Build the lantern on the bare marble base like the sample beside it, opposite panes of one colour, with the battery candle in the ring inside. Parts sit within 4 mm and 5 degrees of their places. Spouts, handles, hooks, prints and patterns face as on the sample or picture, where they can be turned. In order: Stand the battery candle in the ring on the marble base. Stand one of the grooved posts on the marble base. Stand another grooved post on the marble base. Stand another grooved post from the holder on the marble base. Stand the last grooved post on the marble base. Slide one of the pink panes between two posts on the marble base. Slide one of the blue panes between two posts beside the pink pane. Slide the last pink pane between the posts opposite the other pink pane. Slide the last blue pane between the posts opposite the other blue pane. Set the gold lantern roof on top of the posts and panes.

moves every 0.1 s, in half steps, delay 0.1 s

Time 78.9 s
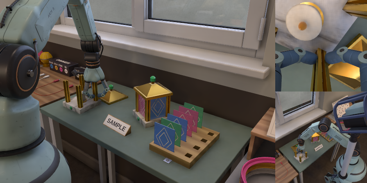C524 R450627522500600502564498577016t500484631i514508632m486508632e444498464

R500522500
Rt500504497i490495493m509495494
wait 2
R500520498t500506497i489494493m511495494
Rt500503499i494497497m506497497
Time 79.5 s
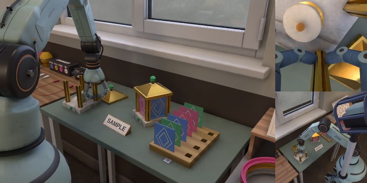C524 R450628522501600503564497577016t500484631i514507631m485507631e444499465

Rt500501500i499500500m501500500
Rt500498500i502501500m498501500
Rt500495500i504502500m496502500
Ri503502500m497502500
Rt500498500
Rt500499501i502502501m499502501
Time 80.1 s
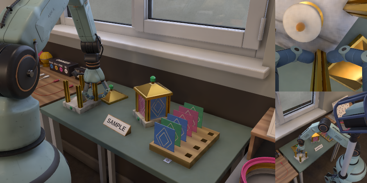C524 R450628522501600503564497577025t500479631i518509632m482509631e444499465

Rm499502501
R500514498t500499501i502502501
R500500498t500499501
R500476498
R500444500
R500420500
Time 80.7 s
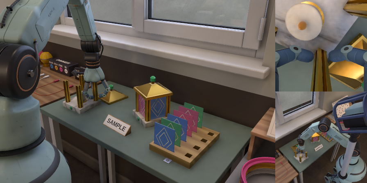C524 R451626521501600502564498577028t500478632i520511633m481511632e444497464

R500410500
R500418500
R500436500
R512454490
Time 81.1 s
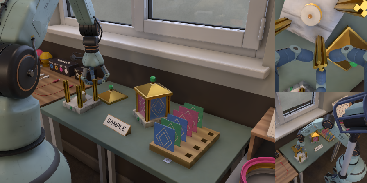C524 R451608521501600503564497577029t500478633i520511633m481511632e442487456

R530460478
R551464461
R569466447
R579470439
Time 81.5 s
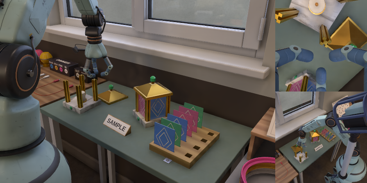C524 R457598517501600503564498577029t500478633i520511633m481511632e444480450

R581474437498500500500
R585476435
R585480435
R585482435498500500500
